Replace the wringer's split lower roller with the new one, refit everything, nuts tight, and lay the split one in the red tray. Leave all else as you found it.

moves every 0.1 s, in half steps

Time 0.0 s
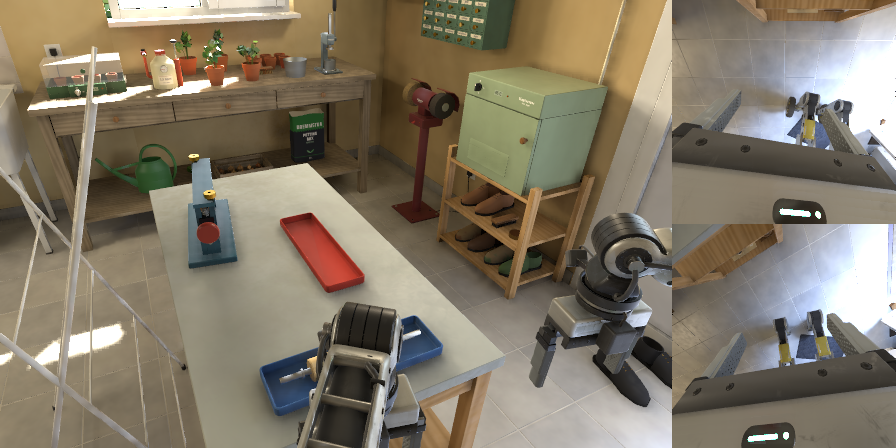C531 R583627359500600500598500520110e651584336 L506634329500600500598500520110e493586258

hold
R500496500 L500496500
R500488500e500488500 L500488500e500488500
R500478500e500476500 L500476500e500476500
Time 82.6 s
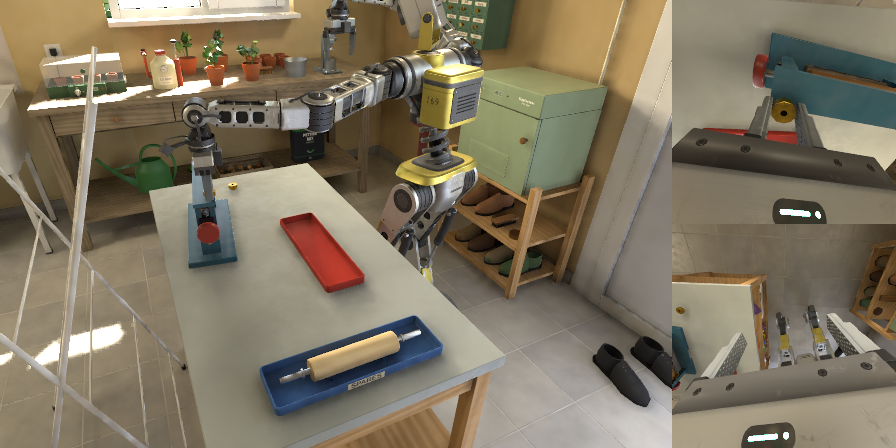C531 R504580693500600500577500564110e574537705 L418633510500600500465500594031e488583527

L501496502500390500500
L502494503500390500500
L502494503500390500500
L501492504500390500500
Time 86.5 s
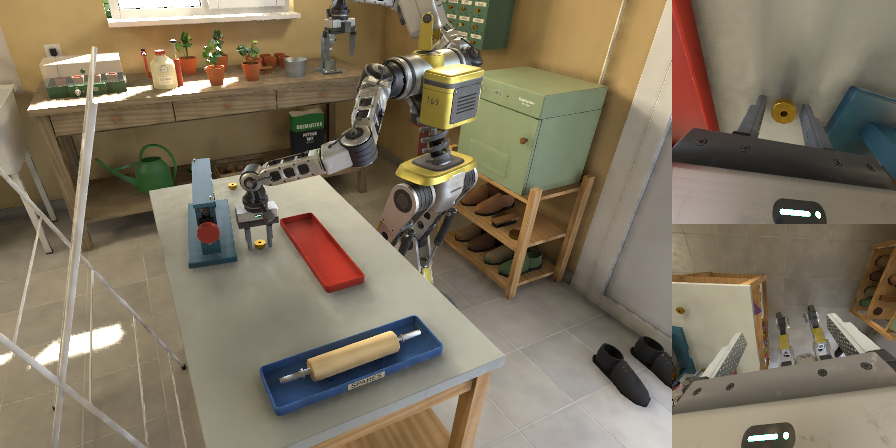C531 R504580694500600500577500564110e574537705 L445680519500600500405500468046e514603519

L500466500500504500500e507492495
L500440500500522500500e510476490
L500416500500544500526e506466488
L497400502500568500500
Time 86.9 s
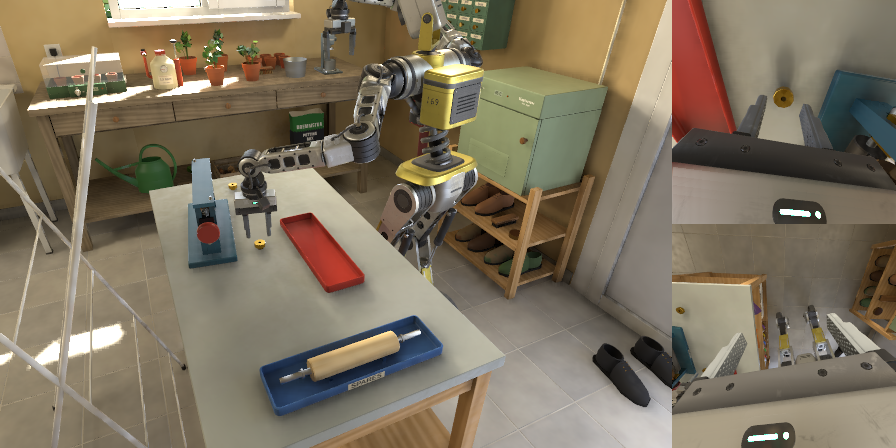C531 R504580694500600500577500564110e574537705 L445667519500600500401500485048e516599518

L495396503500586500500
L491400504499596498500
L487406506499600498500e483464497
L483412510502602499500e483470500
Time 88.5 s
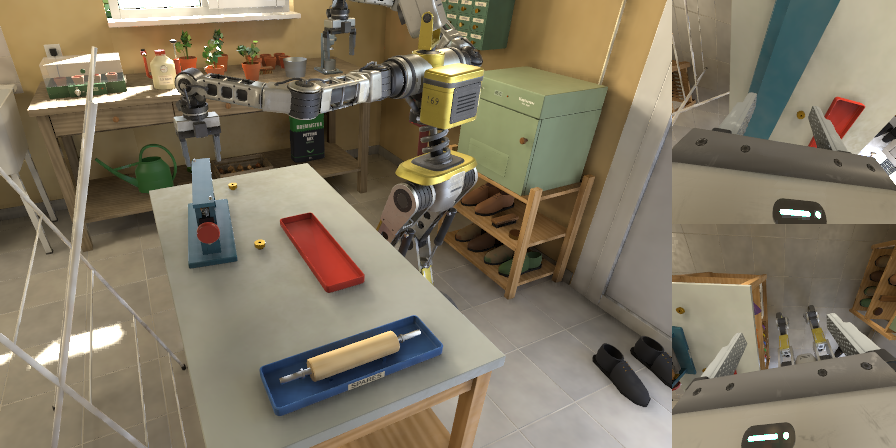C531 R504580694500600500577500564110e574536706 L406624541500600500592500539072e478577534

L485536506500528500500
L497518500501512502500
hold
hold
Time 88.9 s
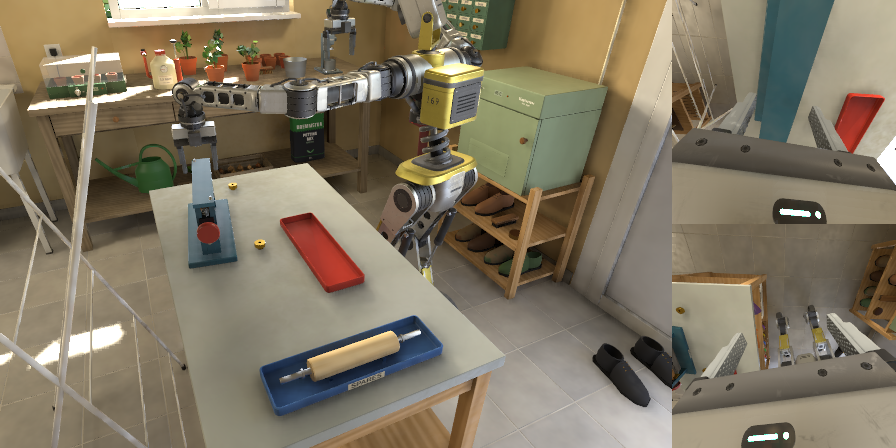C531 R504580694500600500577500564110e574536706 L404629541500600500596500526072e476578536

L500500500
L500502500
L500510500
L499518498
L499528498
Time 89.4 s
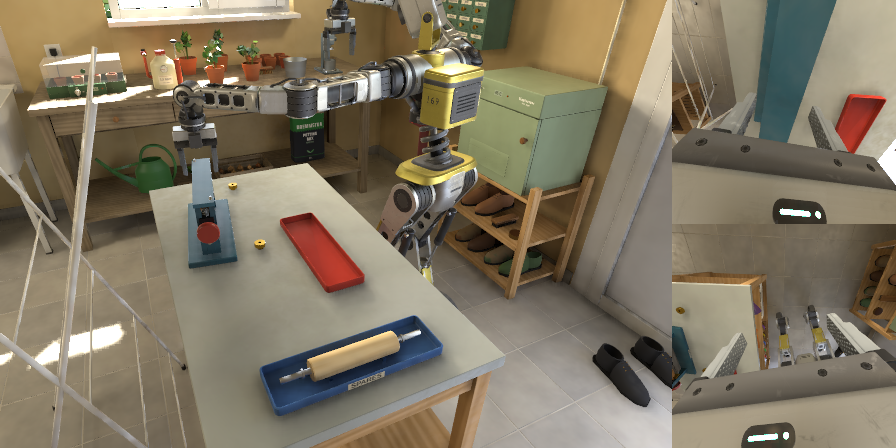C531 R504580694500600500577500564110e574537706 L404631541500600500596500527072e476578536

L500534500
L500530500
L500520500
hold
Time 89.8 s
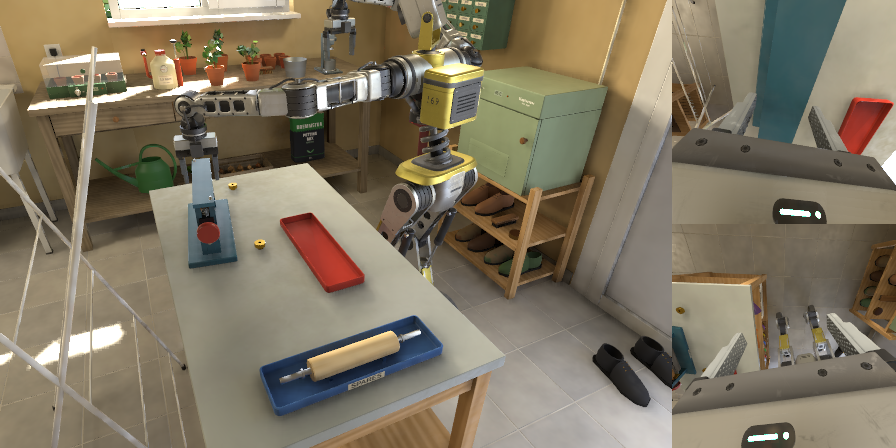C531 R504580694500600500577500564110e574536706 L404637541500600500596500527072e476578536

hold
hold
L500500500500500500460
L500500500500500500460
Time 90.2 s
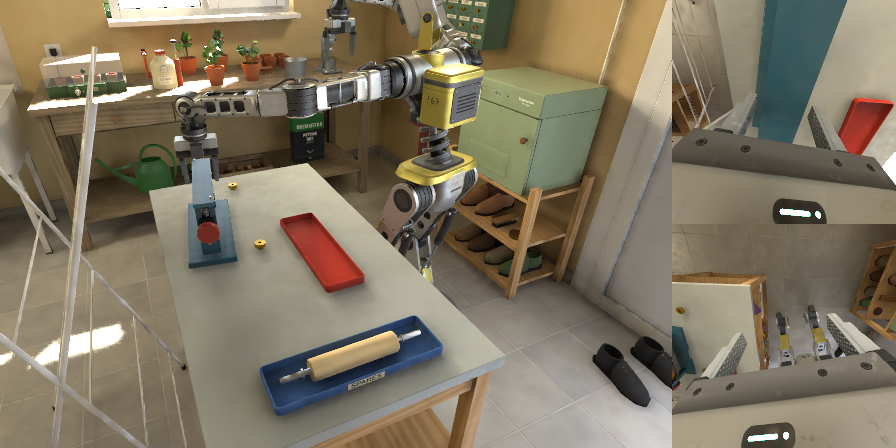C531 R504580694500600500577500564110e574536706 L404638541500600500596500527055e476578536

L500500500500500500460
L500500500500500500490
L500500500500500500490
L500500500500500500490
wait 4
L500486500
L500470500
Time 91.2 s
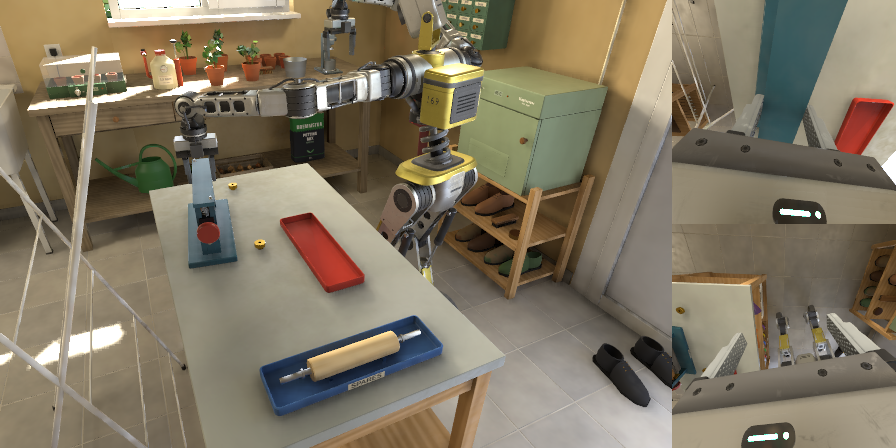C531 R504580694500600500577500564110e574537706 L404637541500600500596500527054e476578536

L501446502
L505432504
L517448520500498500500
L529476538
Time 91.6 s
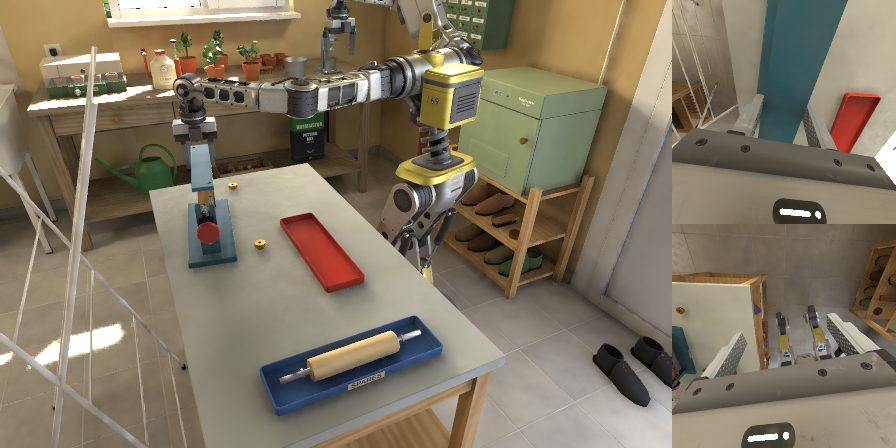C531 R504580694500600500577500564110e574536706 L406626543500600500596500527054e477577535

L543508558500498500500
L554530570500496500500e530502474
L557544574500494500500e527504479
L555550574502494499500e515506487
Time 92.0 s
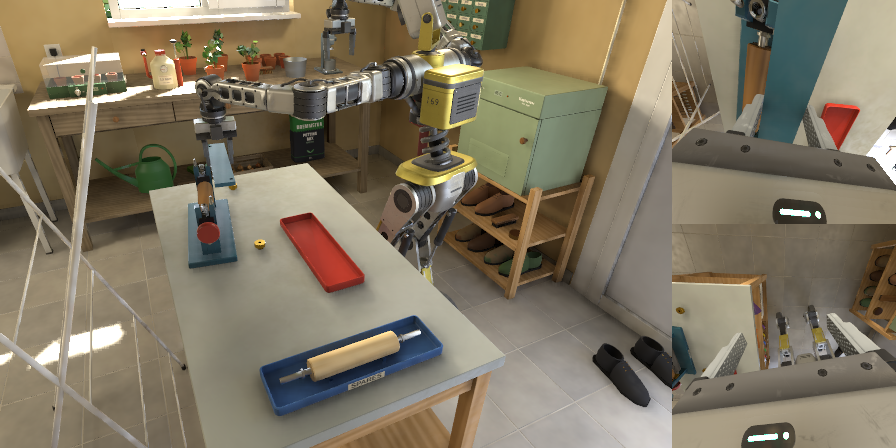C531 R504580694500600500577500564110e574537705 L416631557499600499595501531054e483577530

L555554571502494499500
L555556571500494500500
L554558570500494500500
L551560569502494499500
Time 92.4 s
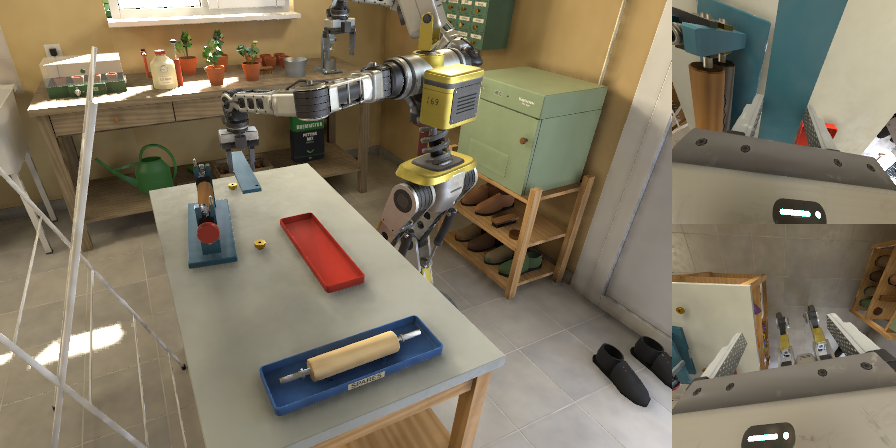C531 R504580694500600500577500564110e574537705 L428645573499600499594501535054e484577529

L550562567502494499500
L549562566500494500500
L549562563500494500500
L549564563500496500500
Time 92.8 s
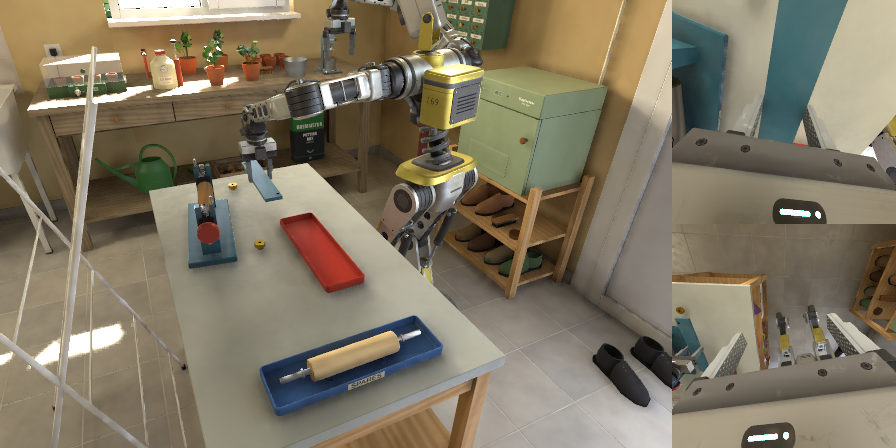C531 R504580694500600500577500564110e574537705 L439659587500600500592501540054e479578533

L547568560500496500500
L542568556500496500500
L532558541
L521546527502498499500
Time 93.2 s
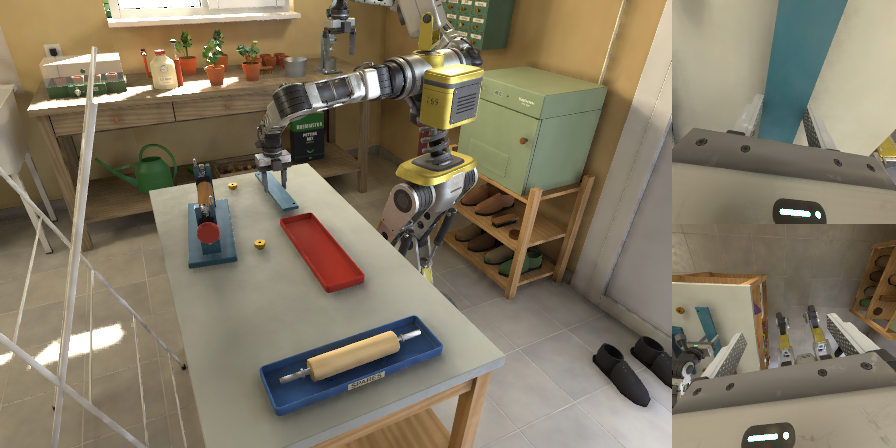C531 R504580694500600500577500564110e574537705 L448674599499600500591501542054e471581542

L510532510
L502518503
L499506498
hold
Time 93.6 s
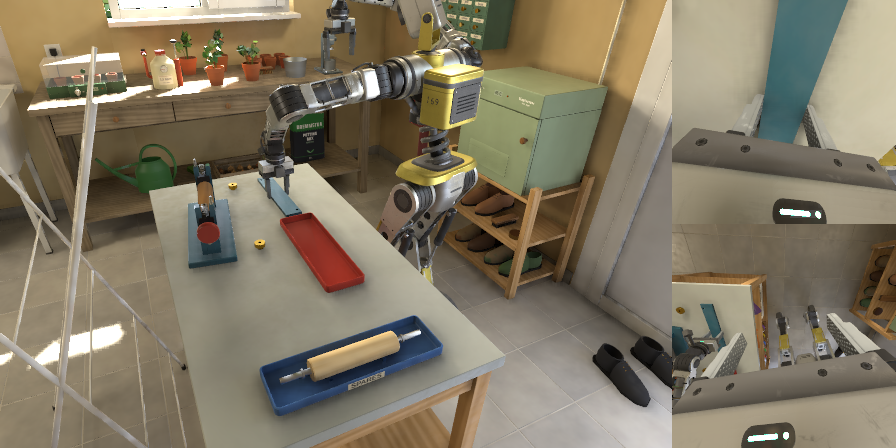C531 R504580694500600500577500564110e574537705 L449680601500600500590500543054e469583545

L500498500
hold
L500500500498500501518
hold
hold
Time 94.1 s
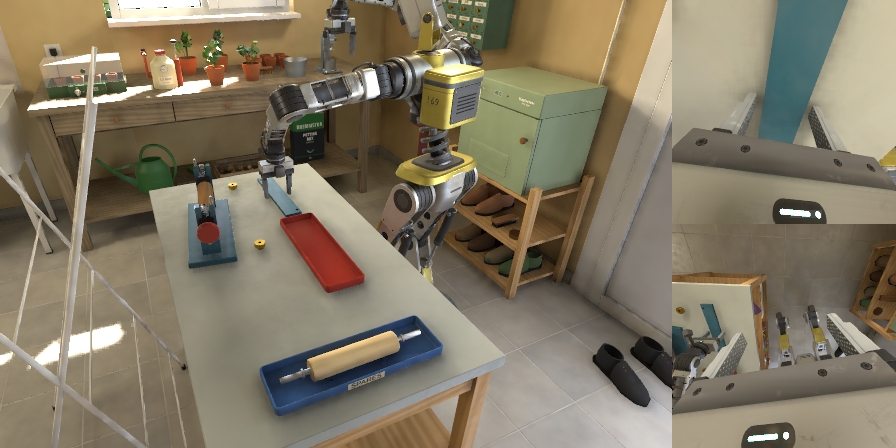C531 R504580694500600500577500564110e574537705 L449680601500600500590501543072e468583545

hold
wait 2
L500488500
L497472500500498500500
L489456495500490500500
